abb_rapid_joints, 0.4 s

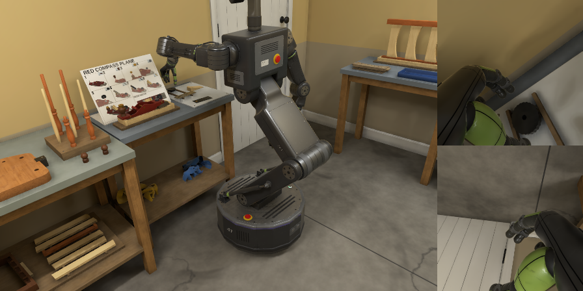R joints -11 26 -69 50 -68 -64 -11, 182 -362 434, 81 -59 4, 15 14 -98, 70, tips 15 5 124, 24 89 125, 6 90 126, -10 40 66, -22 39 60. L joints 95 12 -115 61 72 -50 62, 665 64 832, -1 2 -100, -100 1 1, 68, tips 15 -5 124, 24 -88 125, 6 -88 125, -10 -40 66, -21 -39 60. Torso joints 342. Base. Camera -1033 1173 1443, 67 -57 -48, -68 -73 -7
T_ROB_R: MoveAbsJ [-10.6,25.8,-69.4,50.4,-68.2,-63.6,-11.1], vmax, fine, tool0;
T_ROB_R: g_MoveTo 69.8;
T_ROB_R: Set_thumb [14.8,4.6,124.3];
T_ROB_R: Set_index [23.9,89.2,125.5];
T_ROB_R: Set_middle [6.1,89.5,125.6];
T_ROB_R: Set_ring [-9.9,40.2,66.0];
T_ROB_R: Set_little [-21.6,38.8,59.9];
T_ROB_L: MoveAbsJ [94.6,11.6,-114.6,61.3,72.0,-50.4,62.2], vmax, fine, tool0;
T_ROB_L: g_MoveTo 68.5;
T_ROB_L: Set_thumb [14.9,-4.8,124.1];
T_ROB_L: Set_index [23.8,-88.1,125.1];
T_ROB_L: Set_middle [6.1,-88.4,125.2];
T_ROB_L: Set_ring [-9.8,-40.1,66.0];
T_ROB_L: Set_little [-21.0,-38.8,59.7];
Set_torso [341.9];
Set_base [0.0,0.0,0.0];

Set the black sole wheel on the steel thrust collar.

T_ROB_R: g_MoveTo 69.6;
T_ROB_R: Set_thumb [14.9,4.2,124.6];
T_ROB_R: Set_index [23.8,89.2,125.8];
T_ROB_R: Set_middle [6.1,89.8,125.5];
T_ROB_R: Set_ring [-10.0,40.3,65.8];
T_ROB_R: Set_little [-21.4,38.8,59.9];
T_ROB_L: MoveAbsJ [91.6,10.4,-114.7,58.1,70.2,-48.2,62.7], vmax, fine, tool0;
T_ROB_L: Set_thumb [15.0,-4.9,124.2];
T_ROB_L: Set_index [23.8,-88.5,125.1];
T_ROB_L: Set_middle [6.1,-88.2,125.1];
T_ROB_L: Set_ring [-9.9,-40.2,66.0];
T_ROB_L: Set_little [-20.7,-38.7,59.7];
